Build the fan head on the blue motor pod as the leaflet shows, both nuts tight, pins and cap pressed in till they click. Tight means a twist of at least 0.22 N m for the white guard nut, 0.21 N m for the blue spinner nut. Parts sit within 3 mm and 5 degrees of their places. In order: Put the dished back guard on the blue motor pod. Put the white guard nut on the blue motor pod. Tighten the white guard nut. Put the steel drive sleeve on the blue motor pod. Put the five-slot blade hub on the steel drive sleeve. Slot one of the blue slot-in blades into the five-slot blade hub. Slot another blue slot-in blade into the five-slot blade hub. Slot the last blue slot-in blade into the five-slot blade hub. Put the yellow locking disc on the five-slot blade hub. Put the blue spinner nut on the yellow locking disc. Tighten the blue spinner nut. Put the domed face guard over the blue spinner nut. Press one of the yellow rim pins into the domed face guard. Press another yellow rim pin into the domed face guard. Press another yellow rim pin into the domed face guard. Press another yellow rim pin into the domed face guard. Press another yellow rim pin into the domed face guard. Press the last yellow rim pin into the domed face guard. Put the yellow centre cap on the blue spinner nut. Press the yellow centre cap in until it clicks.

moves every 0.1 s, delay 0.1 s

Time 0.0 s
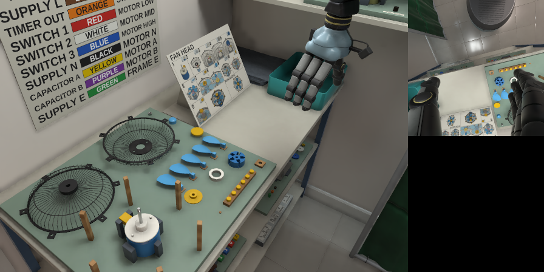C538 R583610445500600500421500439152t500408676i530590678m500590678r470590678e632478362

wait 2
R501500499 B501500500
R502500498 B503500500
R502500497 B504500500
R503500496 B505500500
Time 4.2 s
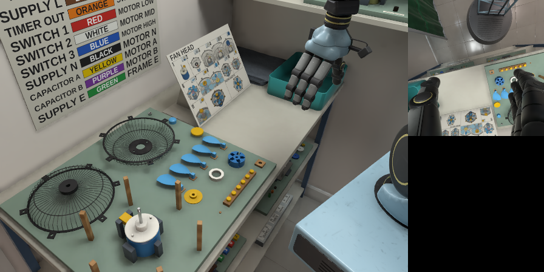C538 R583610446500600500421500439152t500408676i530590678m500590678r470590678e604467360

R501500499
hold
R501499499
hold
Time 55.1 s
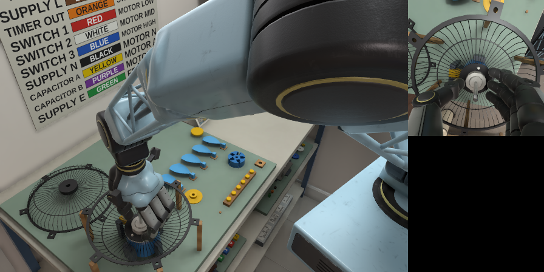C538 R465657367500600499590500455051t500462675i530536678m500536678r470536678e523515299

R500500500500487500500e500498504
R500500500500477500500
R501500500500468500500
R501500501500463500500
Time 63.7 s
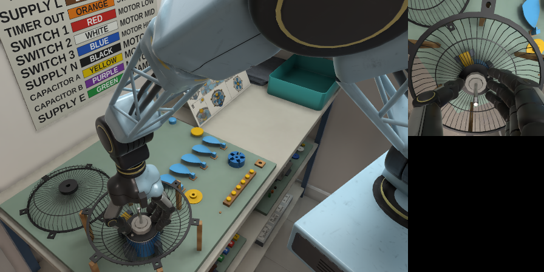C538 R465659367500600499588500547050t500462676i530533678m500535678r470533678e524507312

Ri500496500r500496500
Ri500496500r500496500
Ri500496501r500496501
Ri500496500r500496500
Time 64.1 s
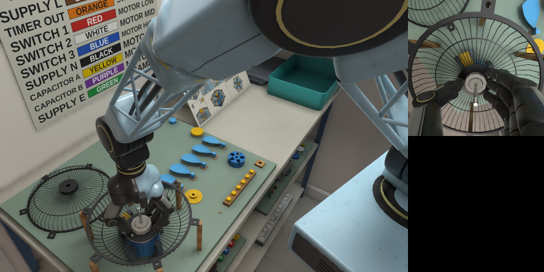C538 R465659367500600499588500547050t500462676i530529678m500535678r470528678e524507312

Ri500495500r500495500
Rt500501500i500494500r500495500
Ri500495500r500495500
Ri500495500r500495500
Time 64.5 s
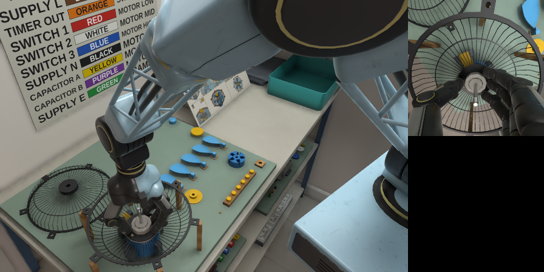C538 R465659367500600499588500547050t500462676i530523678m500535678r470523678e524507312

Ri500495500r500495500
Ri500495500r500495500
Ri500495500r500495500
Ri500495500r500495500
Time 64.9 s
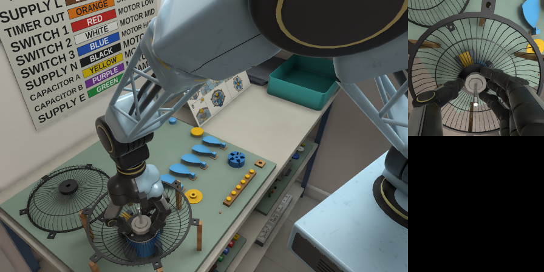C538 R465659367500600499588500547050t500462676i530517678m500535678r470518678e524507312

Ri500495500r500495500
R500501500500504500500i500495500r500495500
R500501500500508500500i500500499r500495500
R500501500500511500500i500501500r500498500e498505493
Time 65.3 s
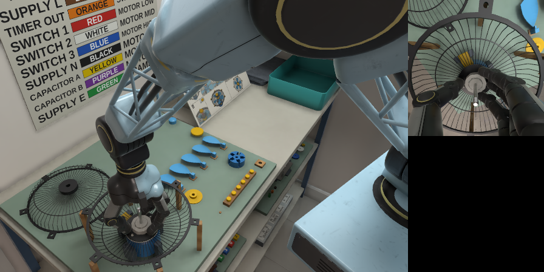C538 R465658367500600500590500543049t500462676i530513678m500535678r470512678e524507312

R500501500500513500500t500505499i500497499m500497499r500498499
R499501500500515501500t500506499m500496499
R500501500500515501500i500496499r500498499
R500500500500514500500t500505499i500496499m500497500r500496499
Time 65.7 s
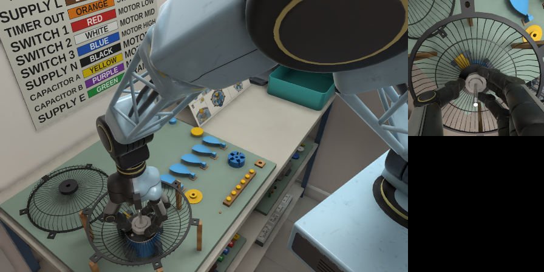C538 R465659367499600499597501525044t500465675i530511678m500532678r470512678e523508309

R500500500500512500500t500506499m500497500r500495499
R500500500500510500500t500507499m500496500
R500501500500507500500t500507499m500495499r500493498
R500501500500505500500t500508498i500498500m500494499
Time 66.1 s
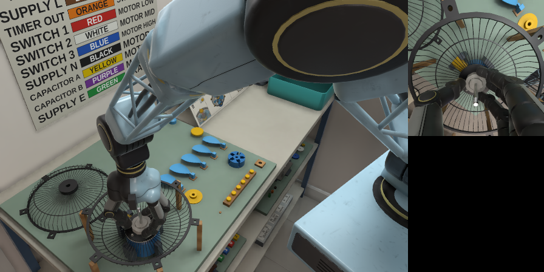C538 R465659367500600499600500509043t500466675i530509677m500532678r470511678e523510307

R500501500500504500500t500509498i500497500m500493499r500494498
Rt500510498r500494498
Rt500511497i500497499m500491498
hold
Rt500513497i500496498m500490498r500493497
Rt500510498i500497499m500492499r500495498
R501500500t500503500i500499500m500497500r500498500
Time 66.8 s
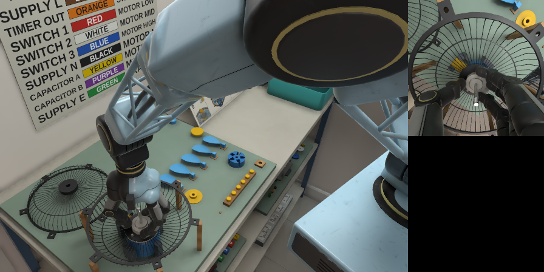C538 R465658367500600499600500506043t500466676i530508678m500533678r470510678e523510306

Rt500499500i500501500m500501500r500501500
hold
Rt500499500i500502500m500501500r500501500
Rm500501500r500502500
Rt500497500i500505500m500504500r500504500
Rt500493500i500512501m500508500r500511500
Rt500489500i500519500m500513500r500518500
Rt500488500i500525500m500516500r500527499
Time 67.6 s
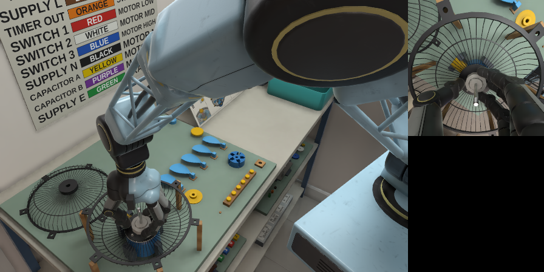C538 R465659367500600499600500505051t500462676i530513677m500536678r470514678e523510306

Rt500488500i500532499m500513499r500522500
Rt500490500i500532500m500508500r500518500
Rt500494500i500522500m500502500
Rt500498500i500505501m500499500
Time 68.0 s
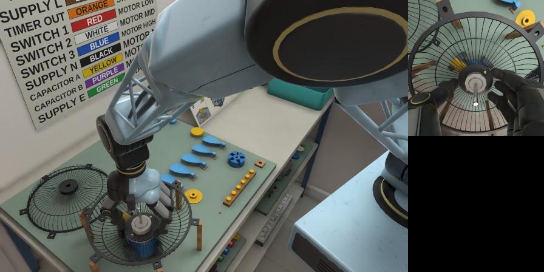C538 R465659367500600499600500506080t500449676i530543676m500552678r470540678e523510306

Ri500497502r500503501
Rt500502500i500494502r500503501
Ri500496501m500499500
Rt500503500i500497500m500498500
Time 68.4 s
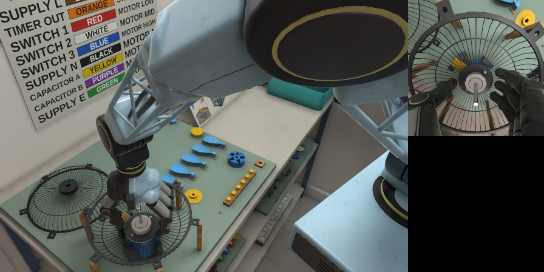C538 R465658367500600499600500505081t500447676i530548678m500552678r470545678e523510306

Rt500503500i500497500
Rt500504500m500497500
Ri500499500m500497500
Rm500497500
Rm500497500r500501500
hold
R500500500i500501500
R500498500
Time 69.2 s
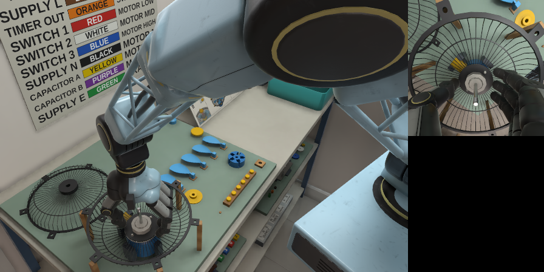C538 R465658367500600499600500505071t500452676i530545678m500546678r470546678e523510306

R500495500
R500492501r500499500e504498496
R500490501
R500483500
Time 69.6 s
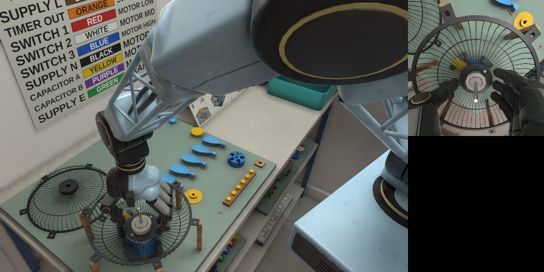C538 R465656367500600499600500505071t500452676i530546678m500546678r470546678e524510306

R500476500
R501471500
R501471500
R500476499
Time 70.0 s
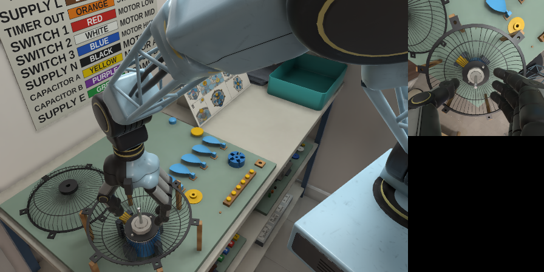C538 R465646367499600499600501505071t500452676i530546678m500546678r470546678e529505305

R500483500
R500491500
hold
hold
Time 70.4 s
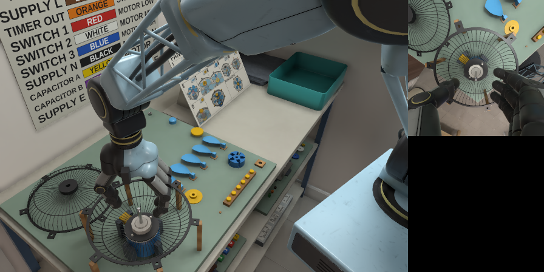C538 R465639367500600499600500506071t500452676i530546678m500546678r470546678e534501305

hold
Rt500498501i500504501m500502501r500504501
Rt500488503i500518501m500512503r500518501
Rt500471504i500550496m500525503r500553494
Rt500461500i500563486m500537500r500562486
Rt500468497i500550482m500528498r500548484
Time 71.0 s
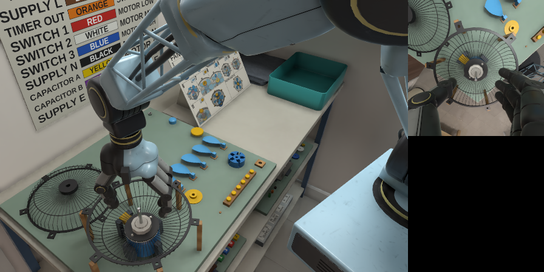C538 R465640367500600499600500505096t500440679i530568680m500559681r470568680e534501305

Rt500482496i500528484m500519497r500525487
Rt500492497i500516488m500508498r500513490
Rt500496498i500509493r500509492
hold
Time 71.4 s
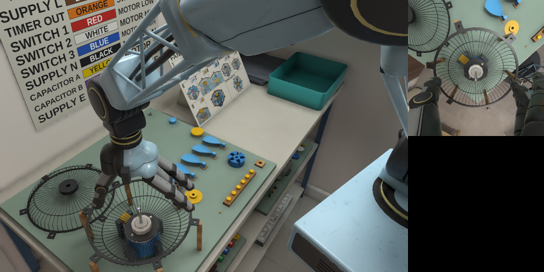C538 R465640367500600499600500505152t500409677i530622659m500590679r470619661e534501305

R500498501t500502500m500497500r500504497
R500494502500499500500t500506500m500493500
R500491505500496500500t500509500m500491500
R499490511500492500500t500510499m500490499
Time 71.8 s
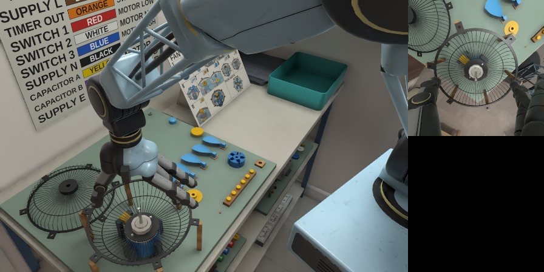C538 R465639368500600499600500506152t500411676i530625657m500586679r470625656e534501305

R498493518500487500500t500509499m500490499
R497498524500482500500t500508499m500490499
R498503529500478500500t500507500m500490500e489500523
R497506533500475500500t500507500m500490500
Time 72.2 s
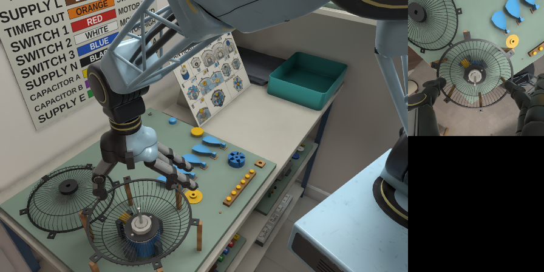C538 R464636375500600499597500524127t500423676i530625657m500573678r470625657e533499312

R497508535500474500500t500507500m500489500
R496508536500473500500t500508500m500489500
R497509536501473500500t500508500m500489500
R497509536501473500500t500508500m500489500
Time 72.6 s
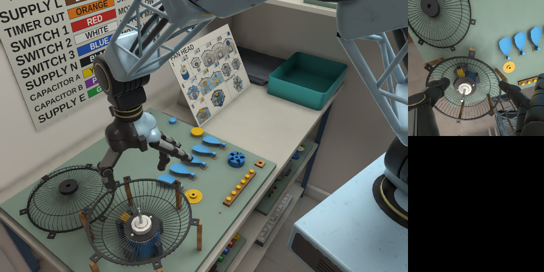C538 R462639389500600499580500559105t500431676i530625657m500560678r470625657e527499325

R497509536500474500500t500508500m500489498
R497509536500474500500t500509500m500489493
R497509536501473500500t500509500m500489488
R496508535501473501500t500510500m500489485e491506530
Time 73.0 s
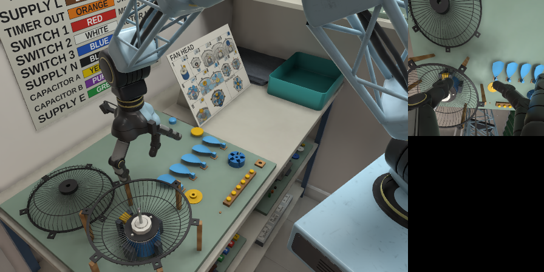C538 R461643404501600500550500586082t500440676i530625657m500545675r470625657e522501339

R496508536500473501500t500509499m500490489
R497509536500473501500t500509495m500490494
R498510536501473500500t500510490m500490498
R497509536501473500500t500511486m500495500
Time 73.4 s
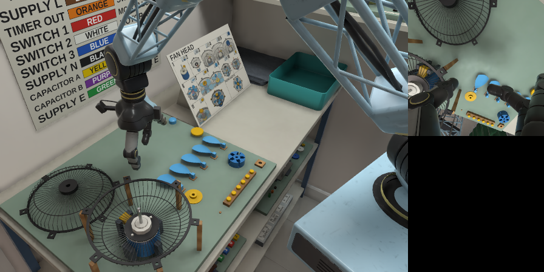C538 R459647420500600501512499599057t500451675i530625657m500531660r470625657e518504353

R496508536500474501500t500510486m500495500
R497509536500474501500t500510491
R497509536501473501500t500508496m500498500
R496509535501473501500t500507499e498511532
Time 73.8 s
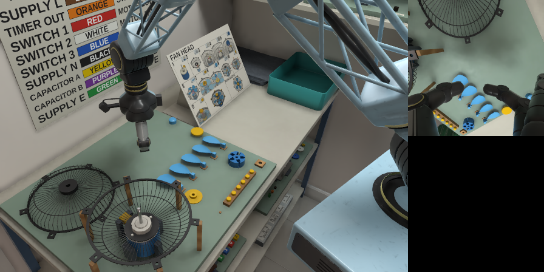C538 R457651435499600501472499596036t500465658i530625657m500524660r470625657e516507368

R497509536500473501500t500506500e499512533
R498509537500473501500t500503501
R497508537501473501500t500503500i500498501m500496499r500498501
R497509536501473501500t500500501i500499500m500500501r500499500
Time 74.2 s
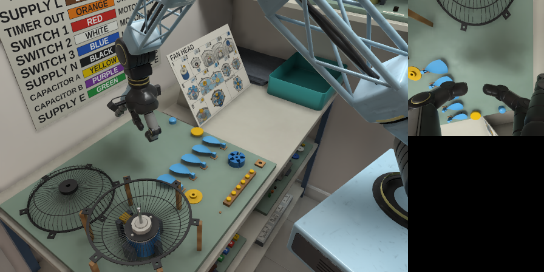C538 R455655451498600501436498576028t500472657i530625657m500524660r470625657e515512383

R496510535500474501500t500501500m500499500
R496509536500474501500t500501500i500502499m500502500r500502499
R497509536500473501500
R497509536500473501500t500501500m500501500
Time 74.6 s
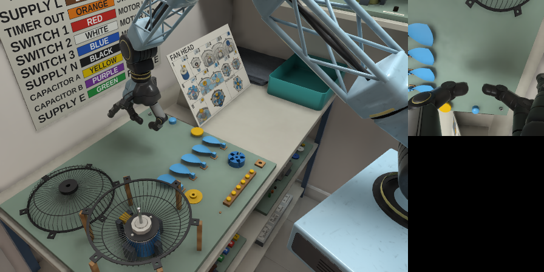C538 R453659468497600500409497540026t500473658i530625656m500523660r470625656e517521402

R497509536501473501500
R497509536501473501500
R496509536500473501500e506523531
R497510536500473501500e505525531
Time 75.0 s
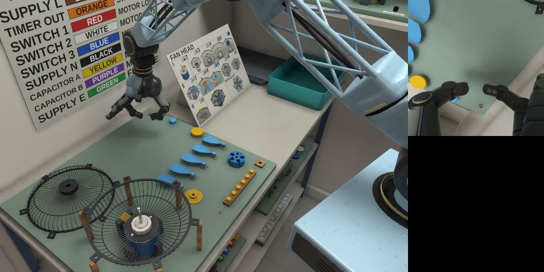C538 R452662481496600500400496505026t500474658i530625657m500523660r470625657e519527413

R497510536500474501500e506527530
R497509536500474501500
R497509535500474501500
R497508533500476501500
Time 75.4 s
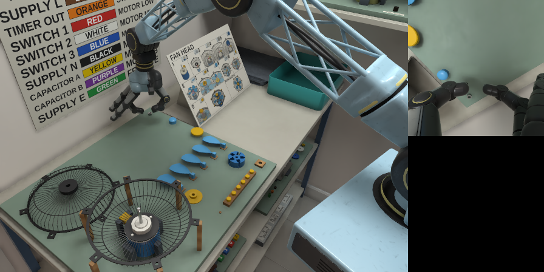C538 R450666497496600497406496466026t500474658i530625657m500523660r470625657e521539426

R497508529500479501500
R497508525500481501500
R498508521501484501500
R498508516501488501500
